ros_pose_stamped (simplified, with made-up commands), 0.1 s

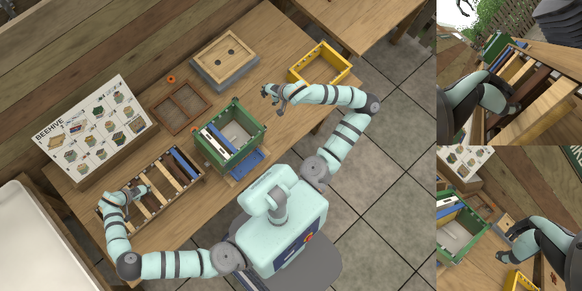R 427 -300 384, 0 0 -100, 100 0 0, 34, tips 13 16 104, 18 62 105, 3 63 105. L 520 290 148, 0 -9 -100, 1 100 -9, 19, tips 13 -21 105, 18 -52 105, 3 -53 106. Base. Camera 48 284 1740, 26 -22 -94, -66 -75 -1
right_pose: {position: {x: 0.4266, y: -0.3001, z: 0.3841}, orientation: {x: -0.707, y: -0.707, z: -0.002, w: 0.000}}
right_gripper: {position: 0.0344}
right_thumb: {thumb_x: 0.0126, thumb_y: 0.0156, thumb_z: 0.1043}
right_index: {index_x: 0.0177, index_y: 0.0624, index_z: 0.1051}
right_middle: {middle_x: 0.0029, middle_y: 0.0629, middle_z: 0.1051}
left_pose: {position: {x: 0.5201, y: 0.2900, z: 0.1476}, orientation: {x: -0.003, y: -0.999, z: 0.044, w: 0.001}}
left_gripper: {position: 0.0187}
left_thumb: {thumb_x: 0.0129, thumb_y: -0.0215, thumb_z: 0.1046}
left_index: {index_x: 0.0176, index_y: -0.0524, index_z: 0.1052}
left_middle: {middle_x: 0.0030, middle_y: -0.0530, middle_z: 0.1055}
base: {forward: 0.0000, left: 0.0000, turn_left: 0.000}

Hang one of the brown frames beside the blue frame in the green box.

right_pose: {position: {x: 0.4266, y: -0.2999, z: 0.3842}, orientation: {x: -0.707, y: -0.707, z: -0.002, w: 0.000}}
right_gripper: {position: 0.0346}
right_thumb: {thumb_x: 0.0128, thumb_y: 0.0157, thumb_z: 0.1043}
right_index: {index_x: 0.0177, index_y: 0.0624, index_z: 0.1052}
right_middle: {middle_x: 0.0030, middle_y: 0.0630, middle_z: 0.1050}
left_pose: {position: {x: 0.5203, y: 0.2903, z: 0.1476}, orientation: {x: -0.003, y: -0.999, z: 0.044, w: 0.001}}
left_gripper: {position: 0.0027}
left_thumb: {thumb_x: 0.0139, thumb_y: -0.0410, thumb_z: 0.0987}
left_index: {index_x: 0.0168, index_y: -0.0409, index_z: 0.1012}
left_middle: {middle_x: 0.0039, middle_y: -0.0504, middle_z: 0.1033}
base: {forward: 0.0001, left: 0.0001, turn_left: 0.000}
